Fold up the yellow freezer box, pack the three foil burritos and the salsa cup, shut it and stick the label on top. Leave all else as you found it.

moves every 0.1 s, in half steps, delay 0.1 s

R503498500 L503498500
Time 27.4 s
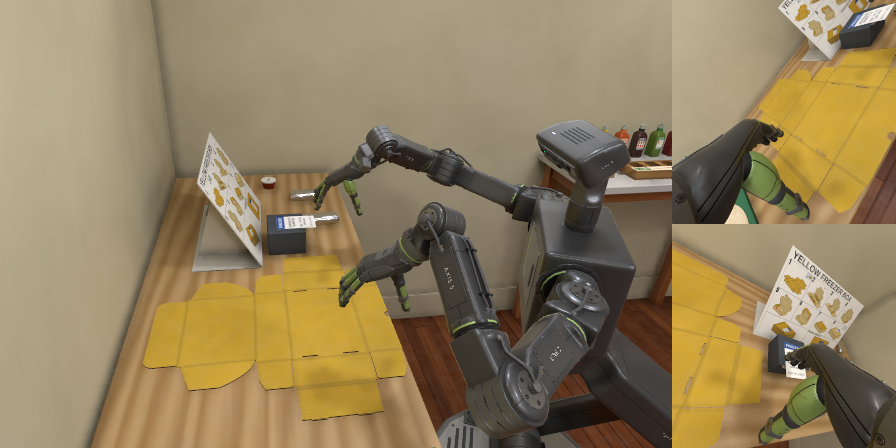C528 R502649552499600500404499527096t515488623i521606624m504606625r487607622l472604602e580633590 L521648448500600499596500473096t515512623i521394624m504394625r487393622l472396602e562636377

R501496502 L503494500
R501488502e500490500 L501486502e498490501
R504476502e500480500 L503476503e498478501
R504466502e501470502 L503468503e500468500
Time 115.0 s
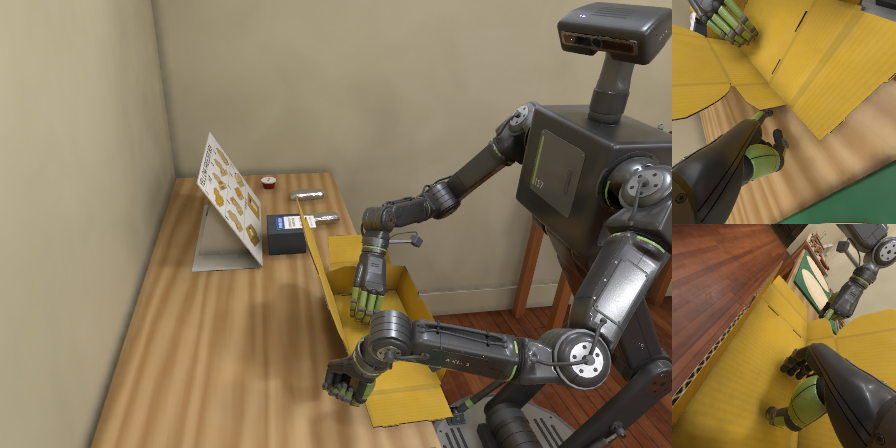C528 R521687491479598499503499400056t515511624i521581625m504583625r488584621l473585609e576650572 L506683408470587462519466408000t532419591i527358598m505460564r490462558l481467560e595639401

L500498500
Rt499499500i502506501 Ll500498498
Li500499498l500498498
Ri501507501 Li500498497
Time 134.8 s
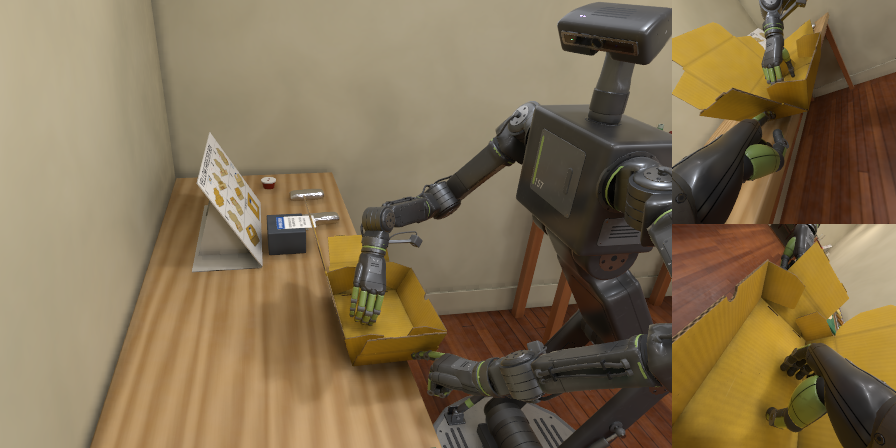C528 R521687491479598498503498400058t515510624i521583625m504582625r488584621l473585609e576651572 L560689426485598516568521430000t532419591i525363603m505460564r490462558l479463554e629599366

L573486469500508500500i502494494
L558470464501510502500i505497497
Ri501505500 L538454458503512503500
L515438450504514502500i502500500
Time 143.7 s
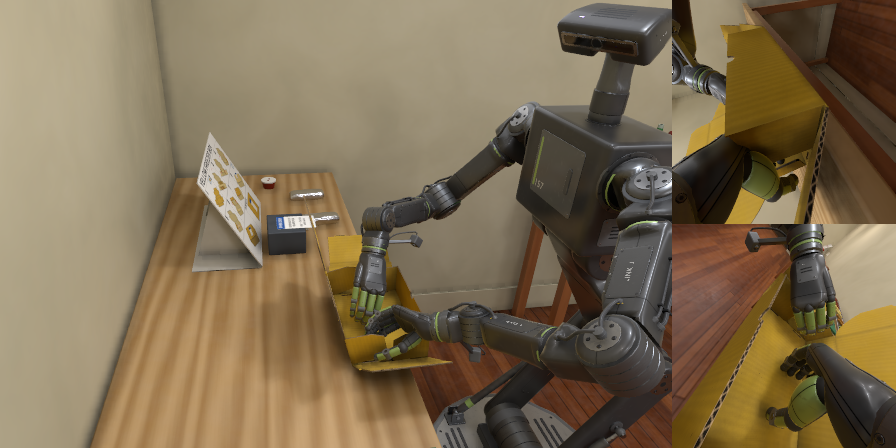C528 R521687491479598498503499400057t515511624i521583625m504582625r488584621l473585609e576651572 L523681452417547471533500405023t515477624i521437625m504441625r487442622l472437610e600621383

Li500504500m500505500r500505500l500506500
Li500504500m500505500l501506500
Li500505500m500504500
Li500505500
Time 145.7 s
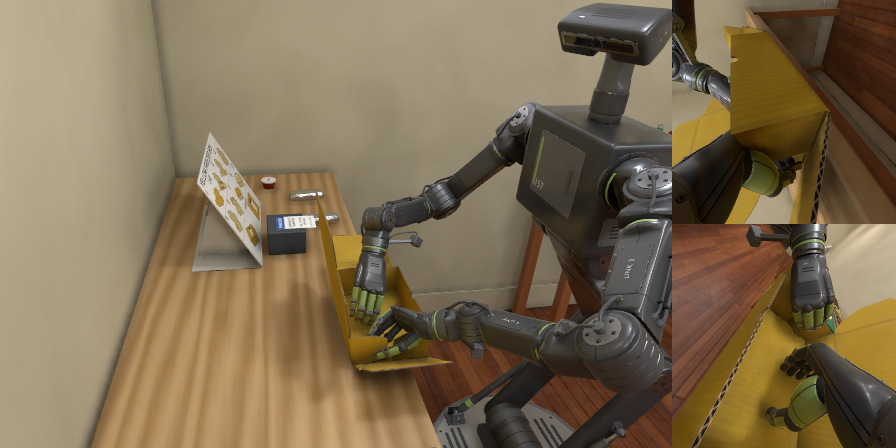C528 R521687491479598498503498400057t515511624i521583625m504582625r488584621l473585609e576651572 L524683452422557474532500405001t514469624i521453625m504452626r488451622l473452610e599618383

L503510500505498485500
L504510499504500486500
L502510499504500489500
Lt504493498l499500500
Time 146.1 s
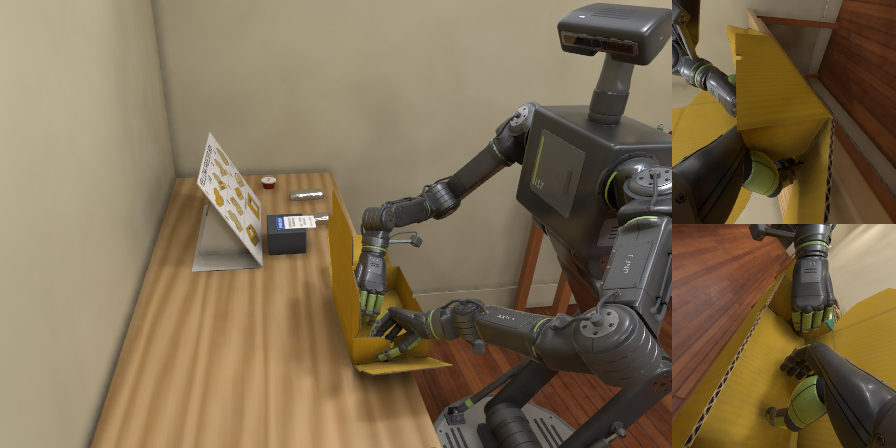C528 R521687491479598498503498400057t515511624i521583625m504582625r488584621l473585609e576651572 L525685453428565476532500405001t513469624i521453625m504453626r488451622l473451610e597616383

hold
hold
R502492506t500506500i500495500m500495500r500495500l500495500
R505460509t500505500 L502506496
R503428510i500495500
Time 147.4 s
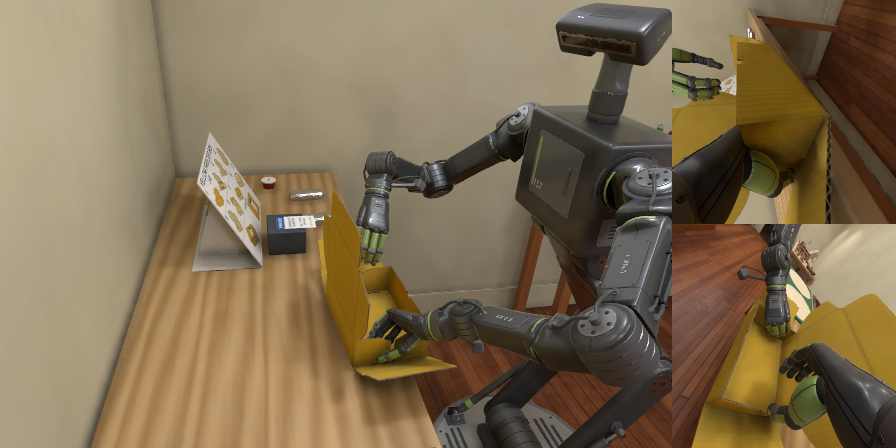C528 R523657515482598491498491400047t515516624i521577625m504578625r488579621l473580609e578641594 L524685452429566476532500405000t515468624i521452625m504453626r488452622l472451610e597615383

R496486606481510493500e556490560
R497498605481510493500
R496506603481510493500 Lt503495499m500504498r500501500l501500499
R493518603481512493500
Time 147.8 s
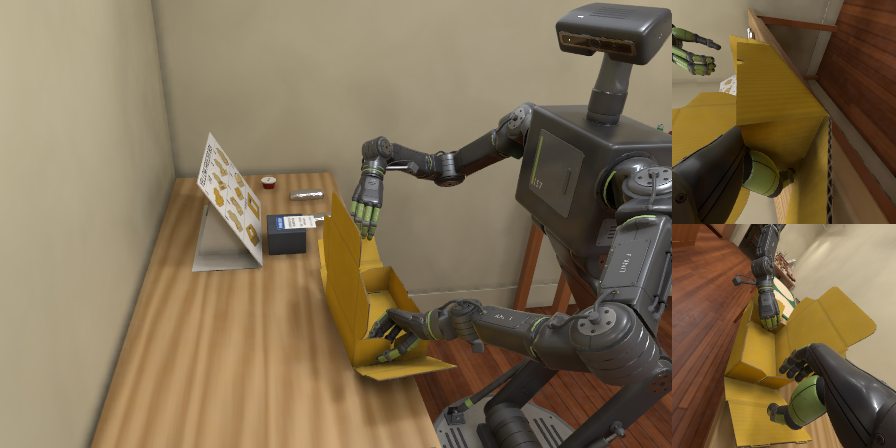C528 R522655535486597479491478403047t515516624i521577625m504578625r488579621l473580609e588639604 L524685452429566476532500405000t515468624i521452625m504453626r488452622l472451610e597615383

R493524603481512493500
R494528602481510493500
R495526593482510491500
R498516557489506493500
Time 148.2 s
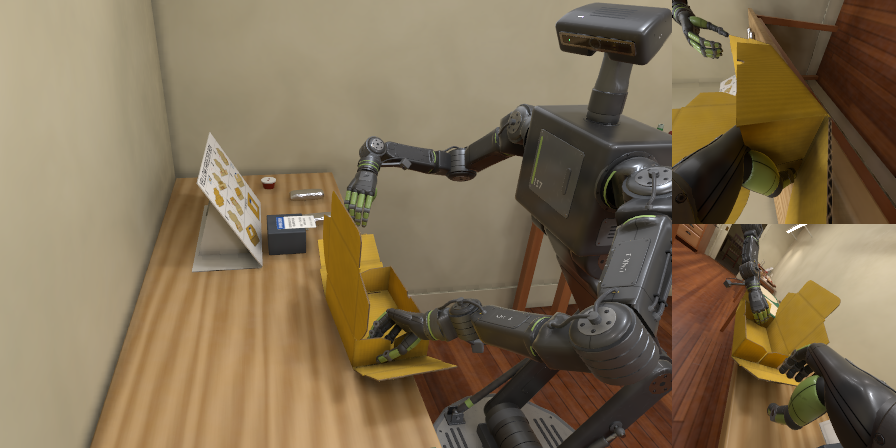C528 R520661560489592463480462410047t515516624i521577625m504578625r488579621l473580609e600638611 L524685453429566476532500405000t516468624i521452625m503453625r488452622l473451609e597615383

R500506516
R500498497
hold
R503498497501500502500
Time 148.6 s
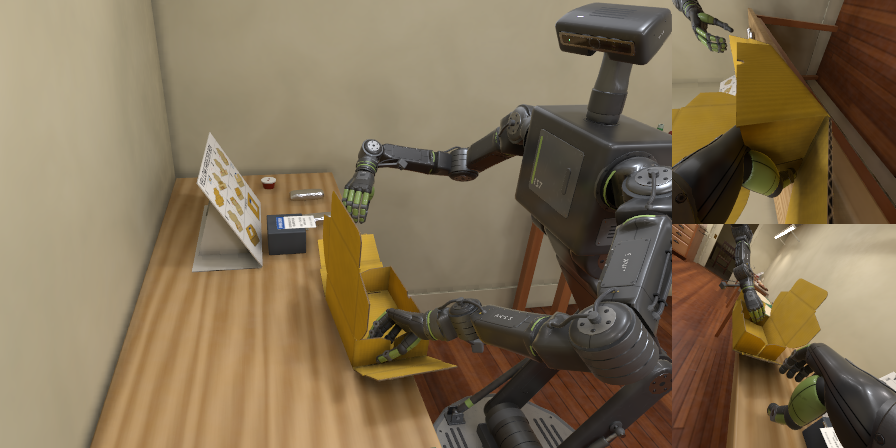C528 R520662565490591460478459411047t515516624i521577625m504578625r488579621l473580609e600638611 L524686453429566476532500405000t516468624i521452625m503453625r488452622l473451609e597615383

hold
R500494484497508503500
R499488459490520506500
R499484440485528510500
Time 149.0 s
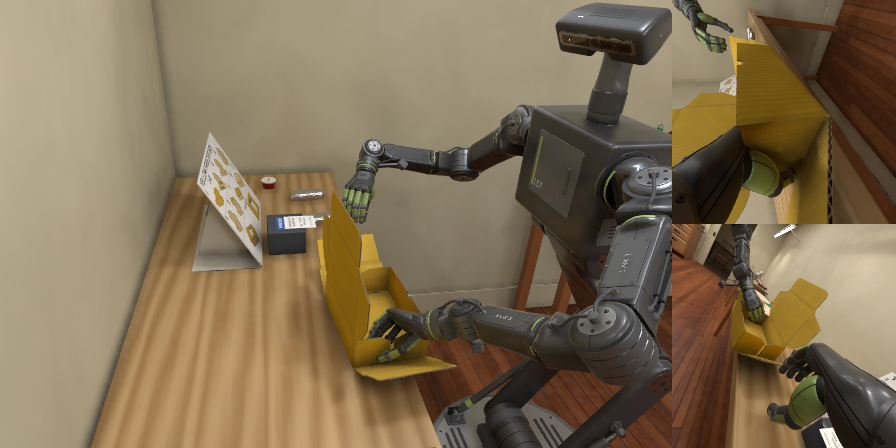C528 R519662564488591460476458412047t515516624i521577625m504578625r488579621l473580609e601639611 L524686453429566476532500405000t516468624i521452625m503453625r488452622l473451609e597615383

R500482435483530511500
R500480435482532513500
R498482436482532513500
R498482436482532513500
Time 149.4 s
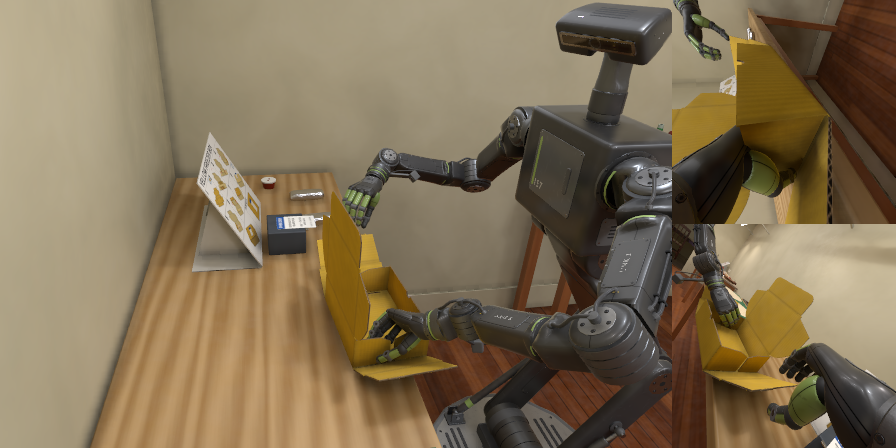C528 R518658548469583453460444428047t515516624i521577625m504578625r488579621l473580609e612648605 L524686453429566476532500405000t516468624i521452625m503453625r488452622l473451609e597615383

R498482436483530511500
R497484437483530511500
R494484437483530511500 Lt501495499l500499500
R482484442485524510500
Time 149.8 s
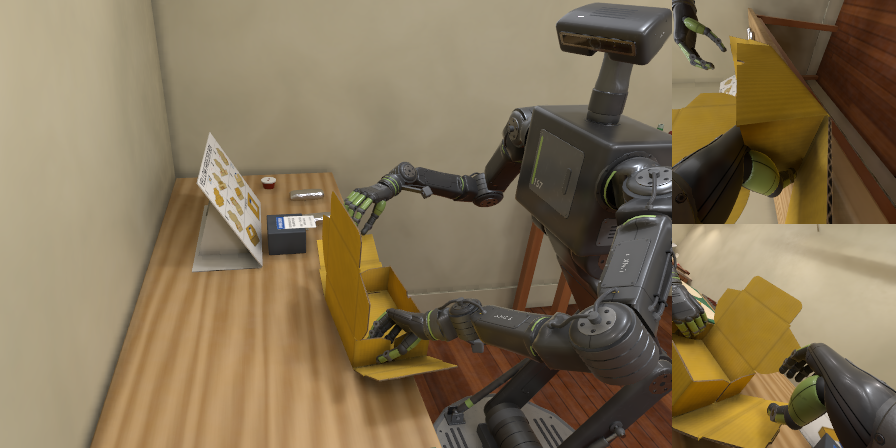C528 R516654536453574452451433444047t515516624i521577625m504578625r488579621l473580609e617655598 L524686453429566476532500405000t516468624i521452625m503453625r488452622l473451609e597615383

R461486451489518509500e479540423
R446492464494512505500
R440496475
R444498487
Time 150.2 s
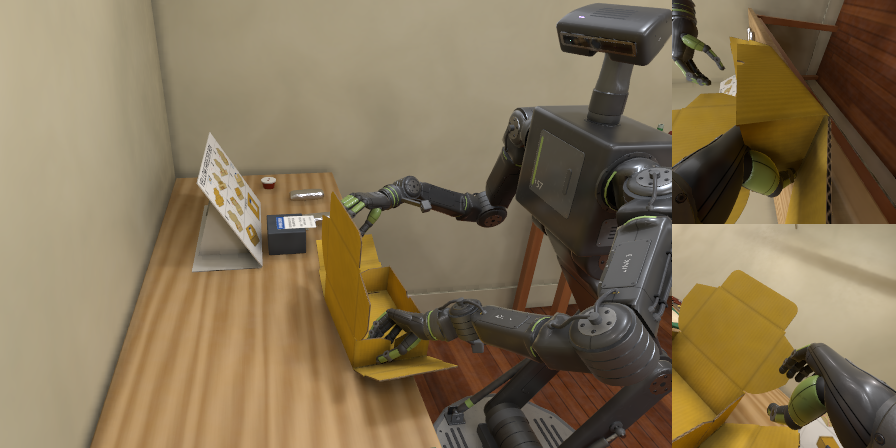C528 R508652525442567454448426458047t515516624i521577625m504578625r488579621l473580609e614663583 L524686452429566476532500405000t516468624i521452625m503453625r488452622l473450609e597616383

R456498495
R468496496
R475496498 Lt500495499i499500499r500501499l499499500
R482498497
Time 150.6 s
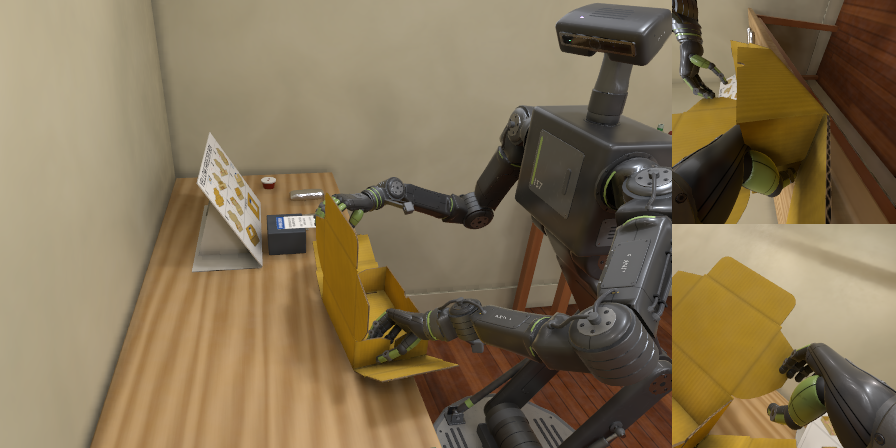C528 R497651523442567454448426458047t515516624i521577625m504578625r488579621l473580609e602661580 L524685452429566476532500405000t516468624i521452625m503453625r488453622l473450609e597615383

R489498499
R496498498
Rm499500500
R508498501
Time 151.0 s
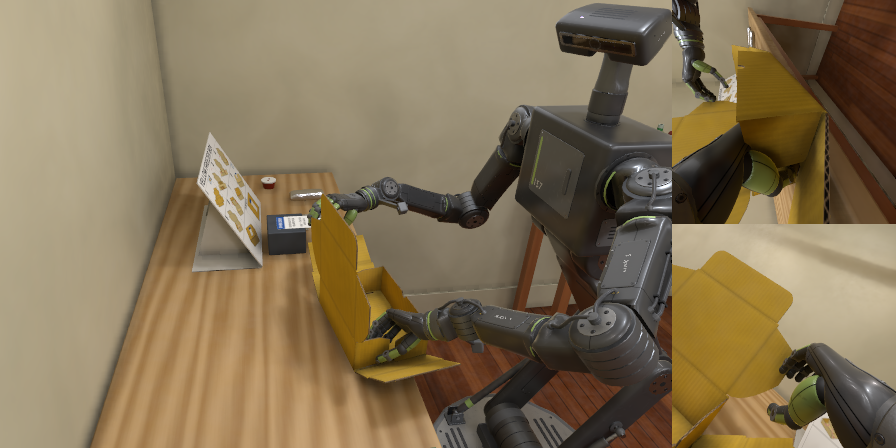C528 R494651523442567454448426458047t515516624i521577625m504578625r488579621l473580609e601661579 L524686452429566476532500405000t515467624i520451624m503453625r488453622l472449609e597615383

R518498503
R534498506
R550500510
R563500515m501500500e559506513
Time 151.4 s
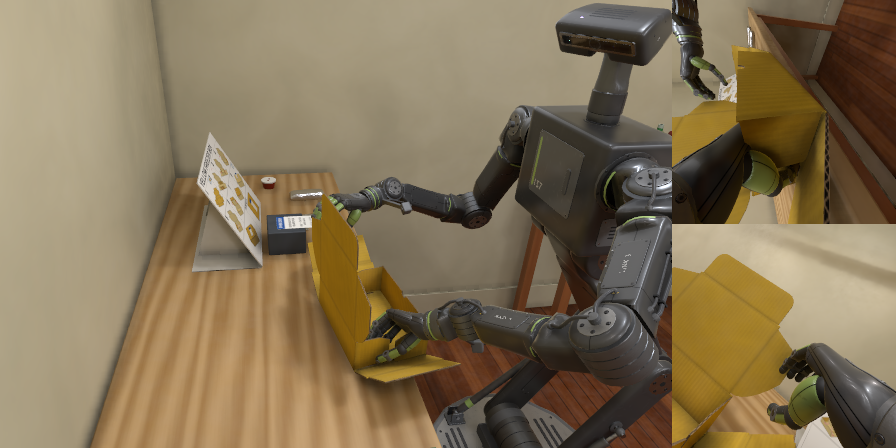C528 R498651523442567454448426458047t515516624i521577625m503578625r488579621l473580609e604662580 L524686452429566476532500405000t515467624i520451624m503453625r488453622l472449609e597615383

R571500519502498499500e563500522
R563504528503492497500e550484547
R545508538509484495500e523468570
R523510546512476492500e492456577
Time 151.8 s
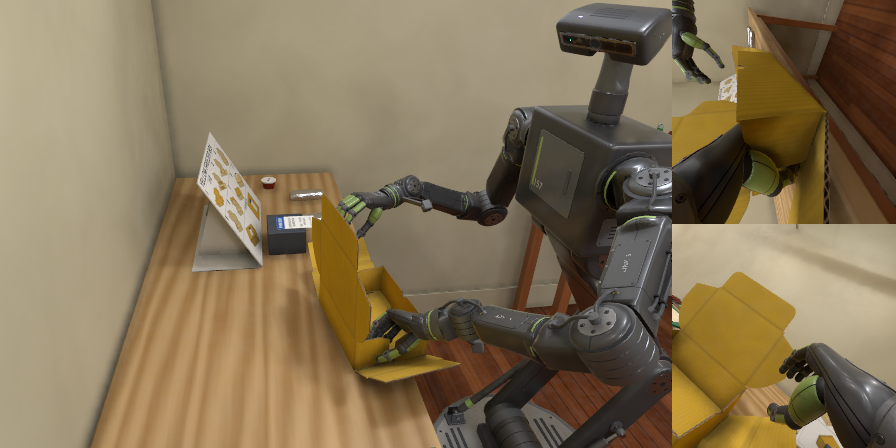C528 R513653529445569453448427454047t515516624i521577625m504578625r488579621l473580609e618659591 L524686452429566476532500405000t515467624i520451624m503453625r488453622l472449609e597615383

R503512553513470491500e470452570
R490510556515468490500e456456553
R488510554517468489500
R493512553517468489500
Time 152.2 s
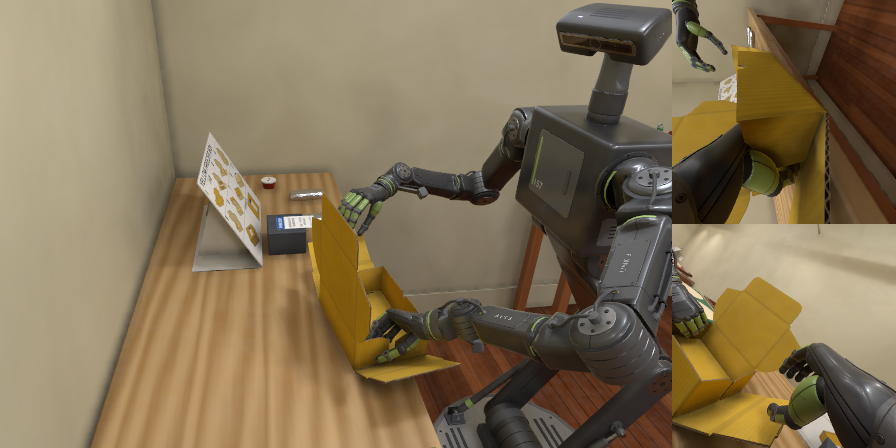C528 R514656539458576451455436438047t515516624i521577625m504578625r488579621l473580609e612651601 L524686452429566476532500405000t515467624i520451624m503453625r488453622l472449609e597615383

R493512553516468491500
R491512555516468491500
R491512552518468490500
R491512552517468489500
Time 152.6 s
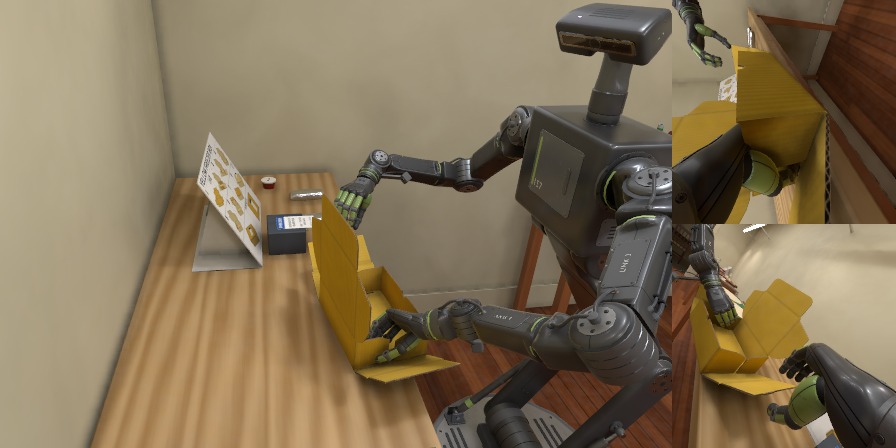C528 R512659551476585453468447421047t515516624i521577625m504578625r488579621l473580609e601644606 L524686452429566476532500405000t515467624i520451624m503453625r488453622l472449609e597615383

R493512553517468489500
R497508539512476492500
R499502517507490496500
hold
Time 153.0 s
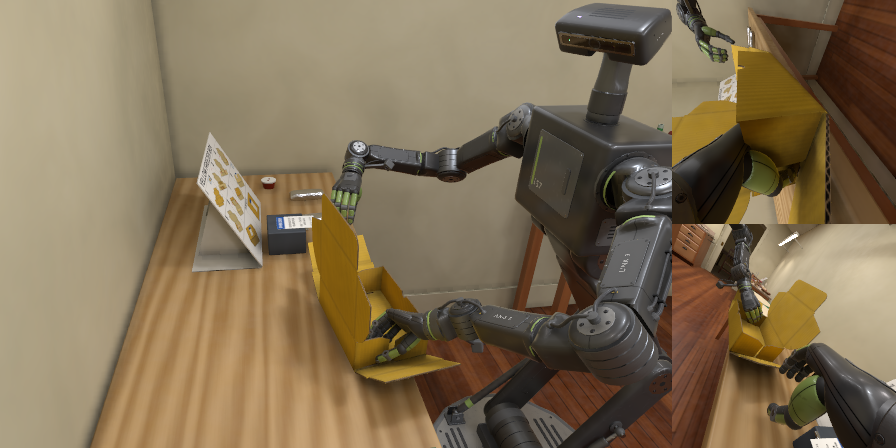C528 R511662562493591459484458411047t515516624i521577625m504578625r488579621l473580609e589637607 L524686453429566476532500405000t515467624i520451624m503453625r488453622l472449609e597615383

hold
hold
hold
hold
R503498495
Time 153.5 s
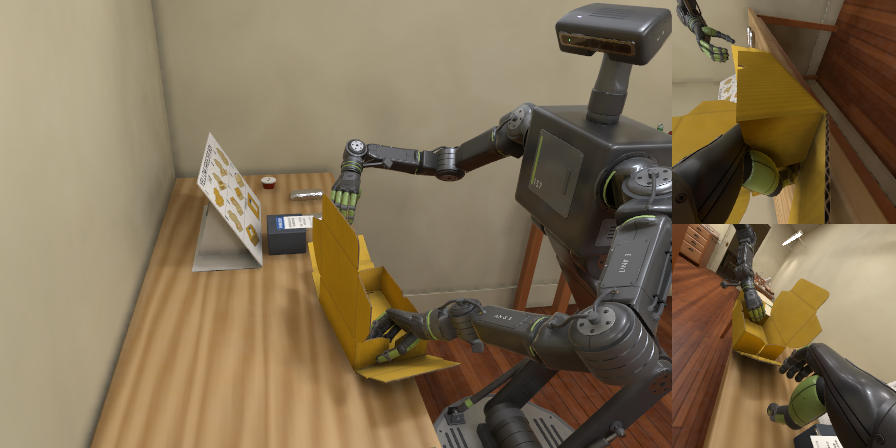C528 R511662563494591460484460410047t515516624i521577625m504578625r488579621l473580609e588636607 L524686452429566476532500405000t515467624i520451624m503453625r488453622l472449609e597615383

hold
hold
Lt499496499i501500500m501504498
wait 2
L503502497498500507500
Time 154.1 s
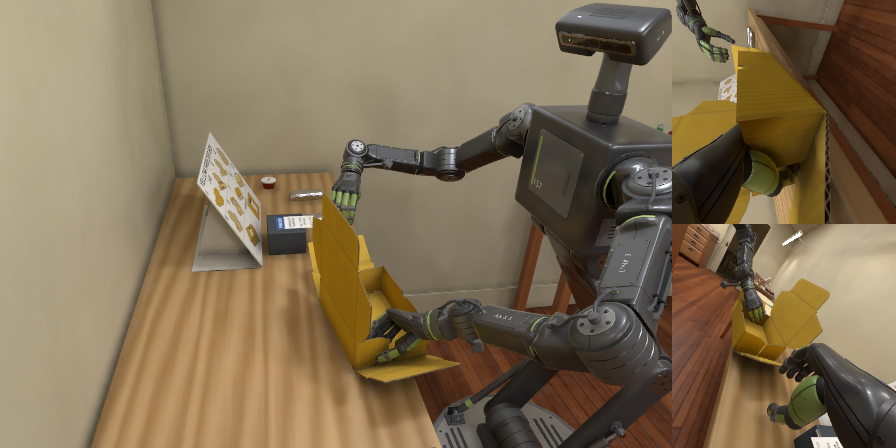C528 R511662562494591460484460410047t515516624i521577625m504578625r488579621l473580609e588636607 L524686453429566476532500405000t515467624i521451624m504453625r488453622l472449609e597615383

L500500497496500511500
L502500496498500510500
hold
L503504497
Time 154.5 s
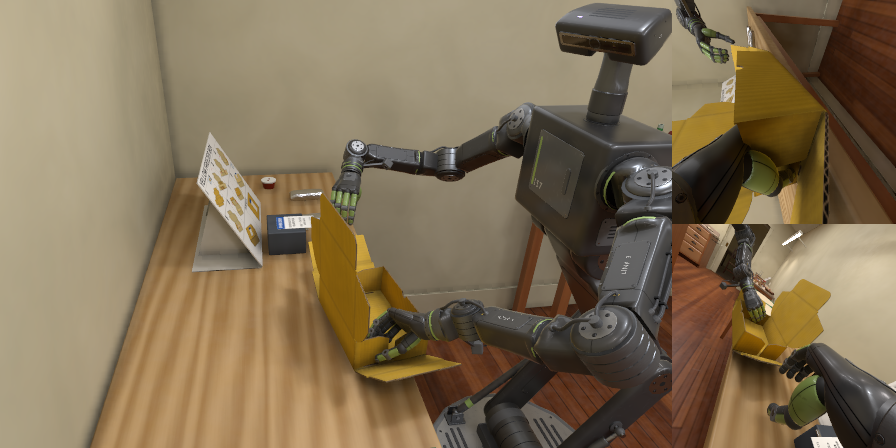C528 R511662562493591460484459410047t515516624i521577625m504578625r488579621l473580609e588636607 L524685452426563475532500405000t515467624i521451624m504453625r488453622l472449609e598617383

hold
hold
R484534487494494502500
R469572476487490503500
R470580471486490502500 Lt501496499
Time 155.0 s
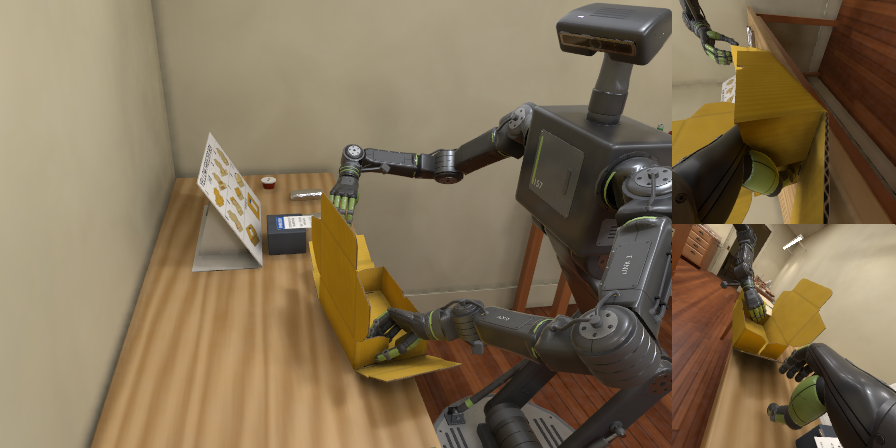C528 R509668561494590457487456411047t515516624i521577625m504578625r488579621l473580609e586637605 L524685452426563475532500405000t515467624i521451624m504453625r488453622l472449609e598617383

R479568476491492502500
R492550475495492504500
R502530472500494506500
R503508463498492507500
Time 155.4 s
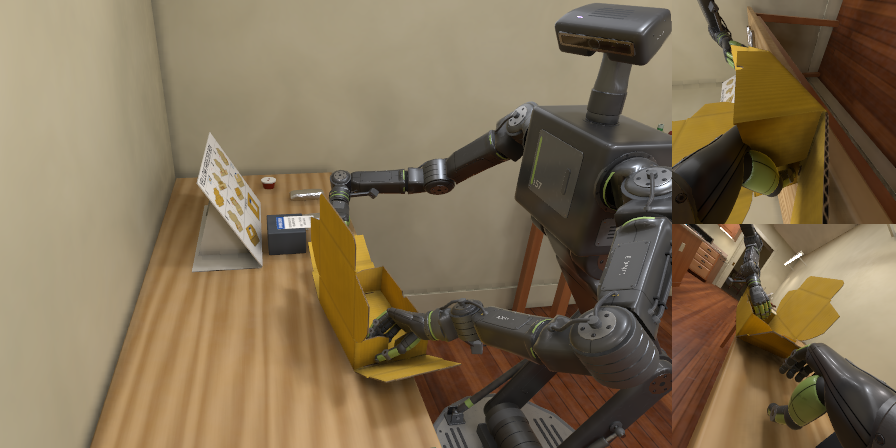C528 R505682554495587450495450414047t515516624i521577625m504578625r488579621l473580609e577641592 L524685453427563475532500405000t515467624i521451624m504453625r488453622l472449609e598617383

R504488455495490510500
R503470448489488509500
R503458445484488509500
R502450443477488509500
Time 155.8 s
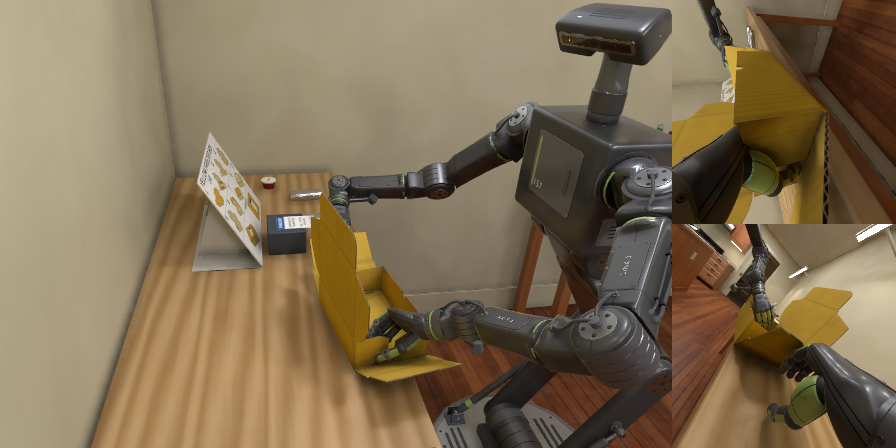C528 R505677543494582443506443418047t515516624i521577625m504578625r488579621l473580609e576643588 L524685452426563475532500405000t515467624i521451624m504453625r488453622l472449609e598617383

R503450442472490508500
R506454440472492508500
R507460437477494509500e498512476
R510468434483498514500m499500500
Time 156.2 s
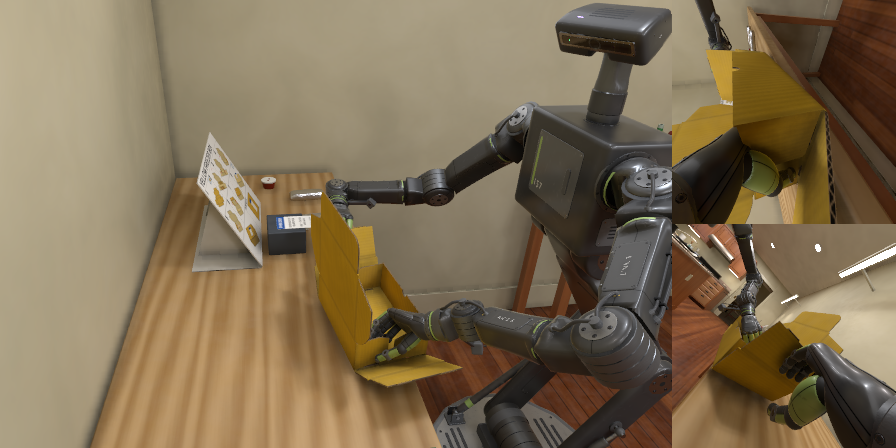C528 R506667529493569428515429431047t515516624i521577625m504577625r488579621l473580609e575646582 L524685452426563475532500405000t515467624i521450624m504454625r488453622l472449609e598617383

R511476436490502516500
R508486459495504510500
R505494488
hold
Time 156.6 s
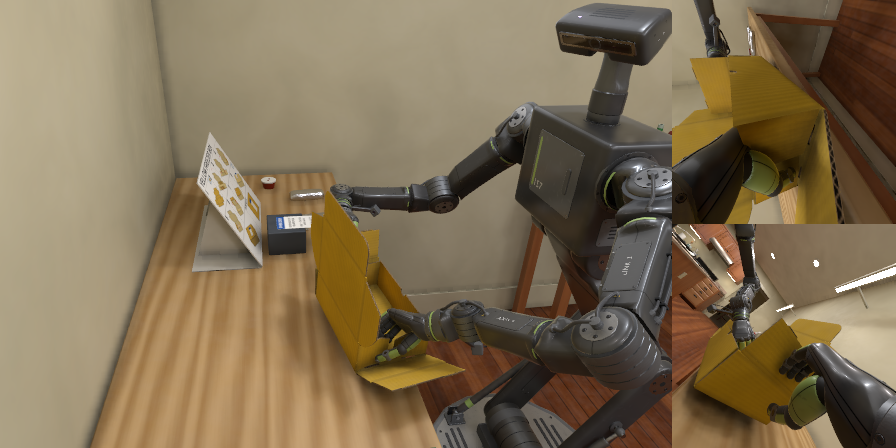C528 R507664520487564425519427434046t515516624i521576625m503578625r488579621l473580609e578650580 L524685452426563475532500405000t516467624i521450625m504454625r488453622l472449609e598617383

R501498502i500502500
Rm501500500
hold
Ri500502500
hold
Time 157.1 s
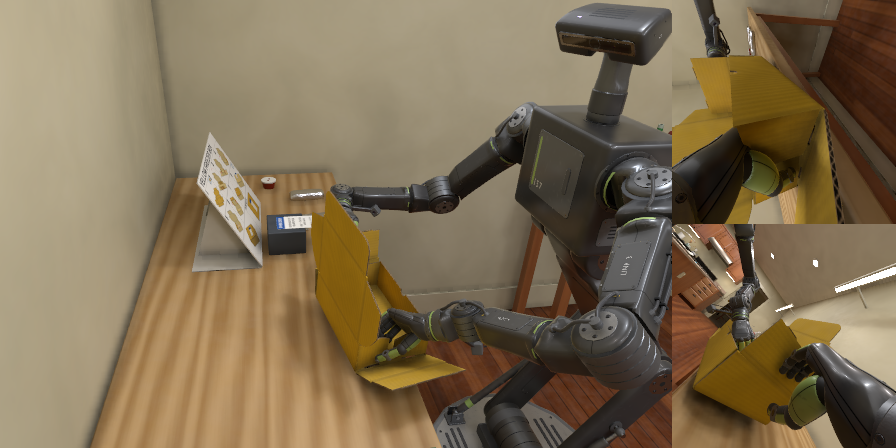C528 R507664520487564425519427434047t515516624i521577625m504578625r488579621l473580609e578650580 L524685452426563475532500405000t516467624i521450625m504454625r488453621l472449609e598617383

Ri500502500
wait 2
R504500505500504500500 L499504498
R505500509500508500500 L495506497
R506502510500508500500 L486506496
R505502509500510500500i500502501 L479506494
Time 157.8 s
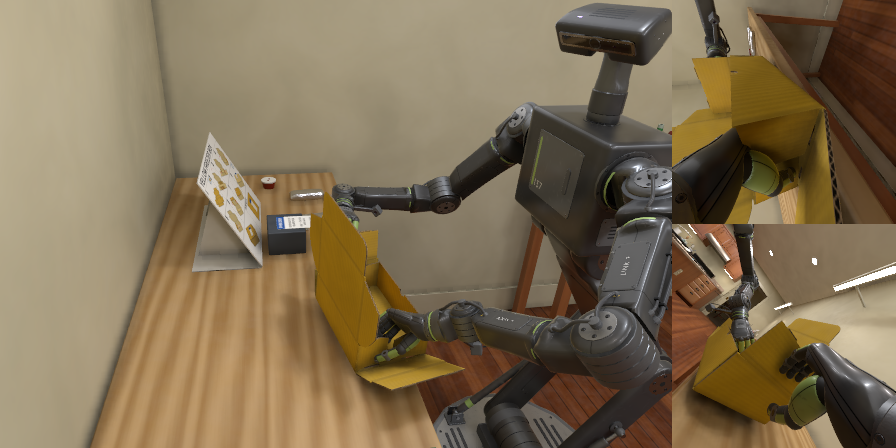C528 R507664521485564425517427434047t515516624i521578625m504578625r488579621l473580609e581651581 L523685452426563475532500405000t516467624i521450625m504455625r488453621l472449609e597617383

R503502510500510500500 L475506492
R503502510501510502500 L477506491i499502499m500502498e489502509
R505502509500510500500 L481508493
R504500507498508501500 L485508495
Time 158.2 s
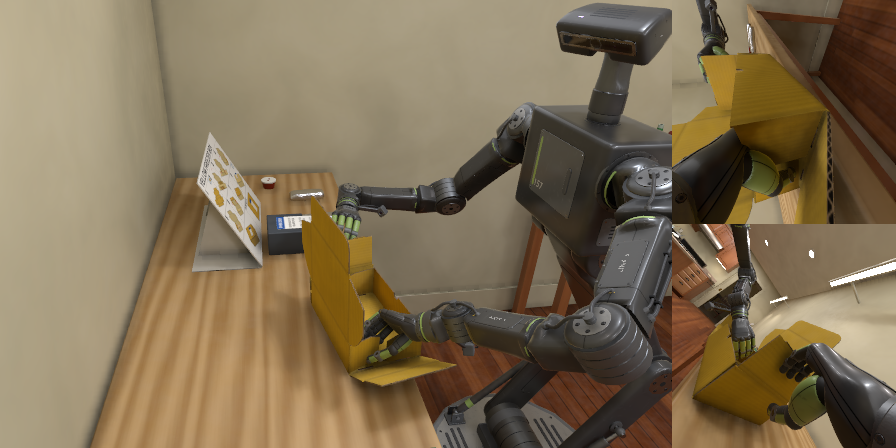C528 R508665524479565427512427433048t515516624i521579626m504578625r488579621l473580609e584652583 L519685452426563475532500405000t516467624i521450625m504454625r488453621l472449609e595616384

R504500505500506500500i500500499 L490508495
R503500500500502500500i500499499
hold
hold
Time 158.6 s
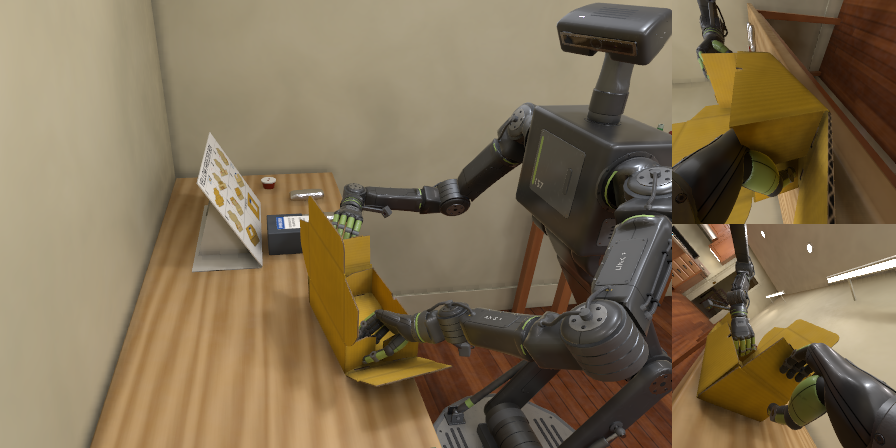C528 R508665525476564427509427432047t515516624i521578625m504578625r488579621l473580609e587653584 L517685452426563476532501405000t516467624i520450624m504454624r488453621l472449609e594616385

hold
hold
R499500498
Ri501500501
R500500497 Lt499497499i500502500
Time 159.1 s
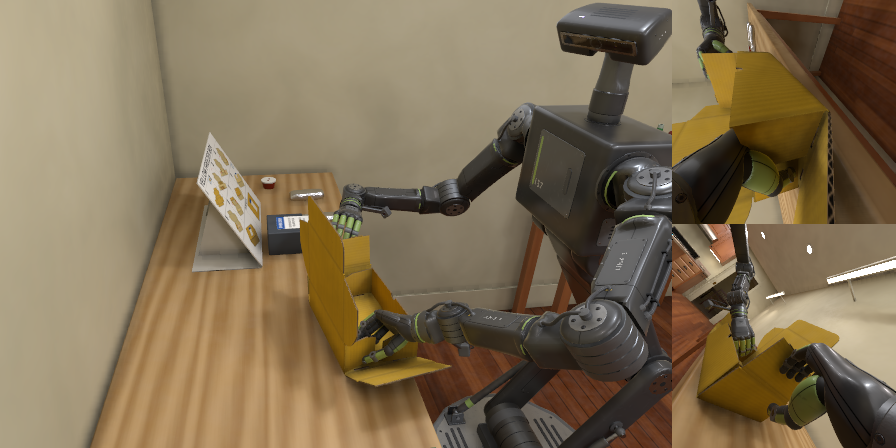C528 R508665525476564427510427433047t515516624i521578625m504578625r488579621l473580609e587653583 L517685452426563476532501405000t516467624i520450624m504454624r488453621l472449609e594616385

hold
hold
R481496490500488497500i500501500
R460494481502476496500
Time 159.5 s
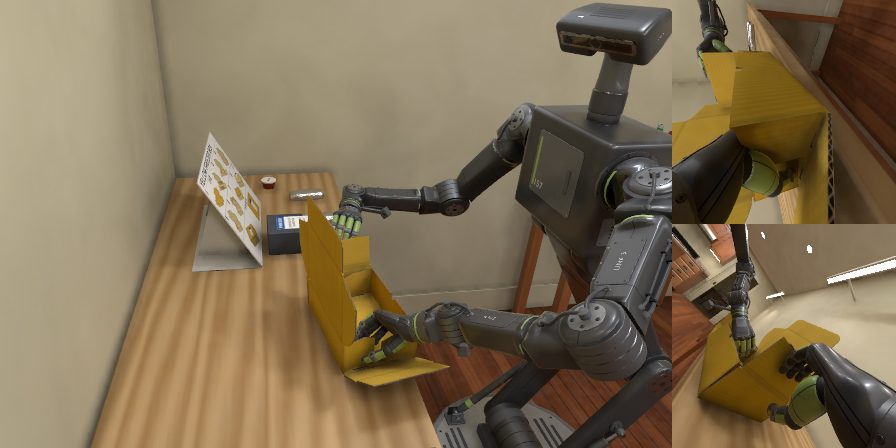C528 R507665524479564426511427433047t515516624i521577626m504578625r488579621l473580609e583652582 L517685451426563475532500405000t515467624i521451625m504454624r488453621l472449609e594616385

R460490474502478499500
R474492469501486504500i500501499
R492494462502498512500
R506496458504510517500i500502500
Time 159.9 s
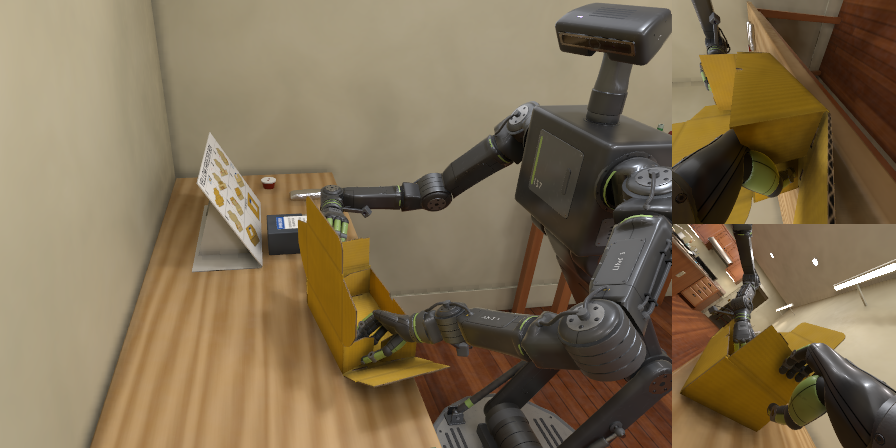C528 R500664517486564425521428434046t515516624i521577625m504578625r488579621l473580609e572646575 L516686451427563476532501405000t515467624i521450625m504454624r488453621l472449609e594616385

R515500456507516520500
R516504457511518522500
R515512461515514521500i500504500
R514520467519508516500
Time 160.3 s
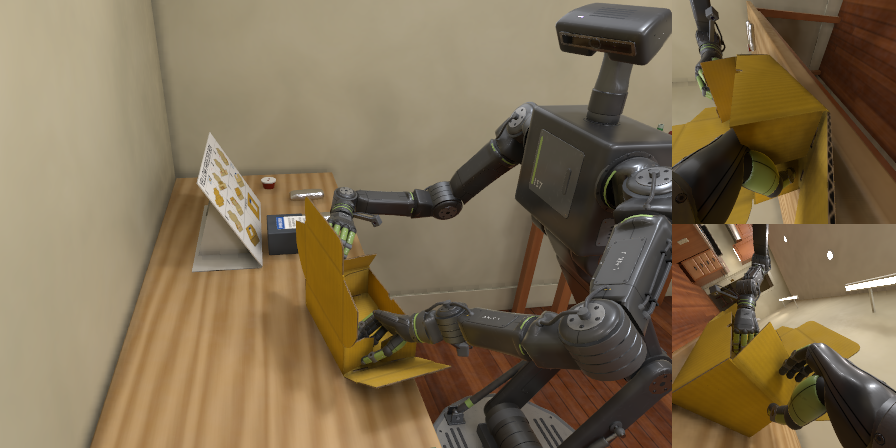C528 R502665509467566433523437426046t515516624i521575625m504578625r488579621l473580609e581653575 L516685451427563475532500405000t515467624i521450625m504454624r488453621l472449609e594616385

R512526474520504512500i500506500e511504507 Lt498496499i500502499m501502500
R509530482518500509500i500505501
R504534492515500505500
R502532496513500502500
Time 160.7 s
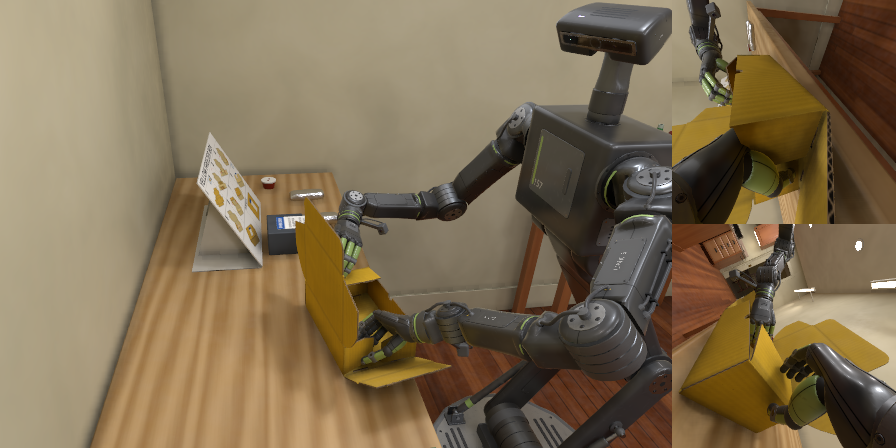C528 R504672505461572443526449418049t515516624i520581625m504578625r488579621l473580609e583654576 L516685451427563475532500405000t515467624i521450625m505454625r488453621l472449609e594616385

R502520499i501499500
R502510499503500500500
Ri502497500
Ri502496500
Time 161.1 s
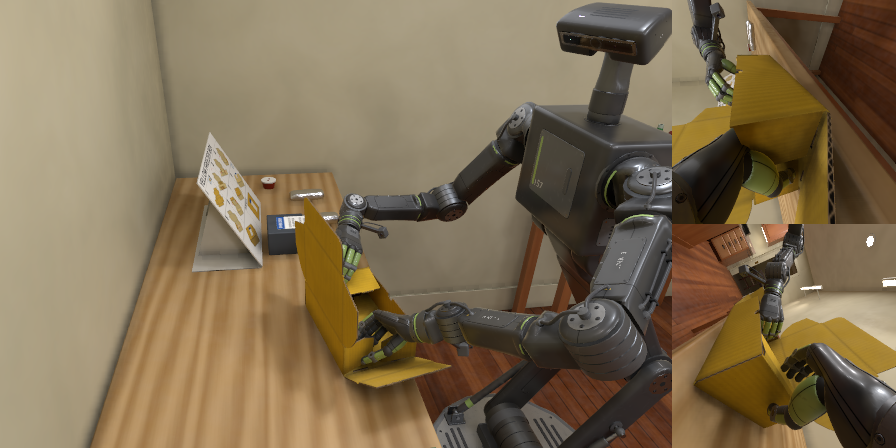C528 R504674505460573444527451417049t515516624i520582625m504578625r488579621l473580609e583654576 L517685451427563475532500405000t515467624i521450625m505454625r488453621l472449609e594616385

Ri502495500
hold
Ri501494500 Lt500496499m500501499
hold
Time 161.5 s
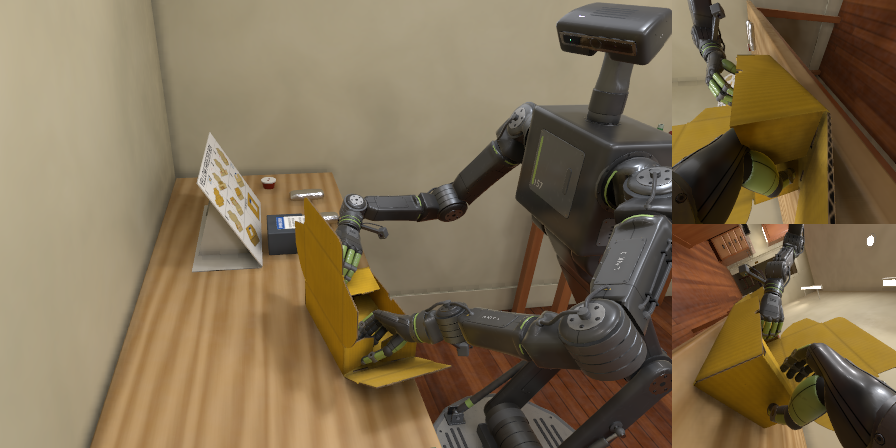C528 R504674505460573444527451417048t515516624i521580625m504578625r488579621l473580609e583654576 L517685451427563475533500405000t515467624i521450625m505454625r488453621l472449609e594616385

Ri501494500
Ri501494500
Ri501494500
hold
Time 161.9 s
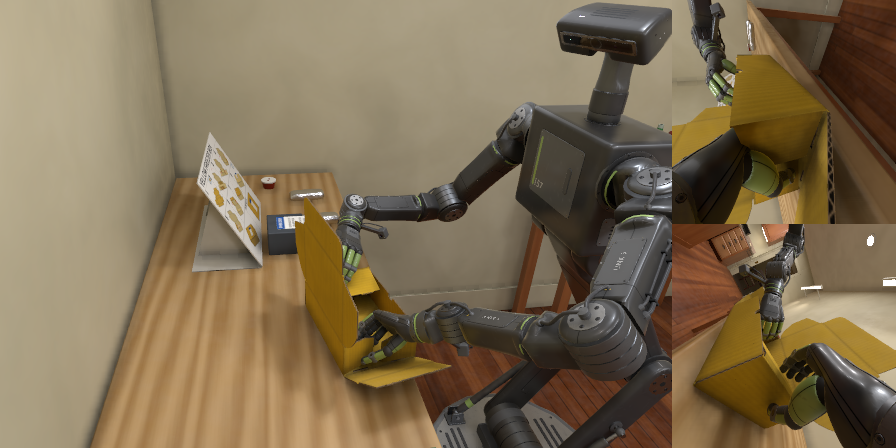C528 R504674505460573444527451417048t515516624i521579626m504578625r488579621l473580609e583654576 L517685451427563475533500405000t515467624i521450625m505454625r488453621l472449609e594616385

Ri500494500
Rt500501500m500499500r500499500
R498506501506498500500t500505500i500498499m500495500r500495500l500496500
R492512499514496501500i500499499
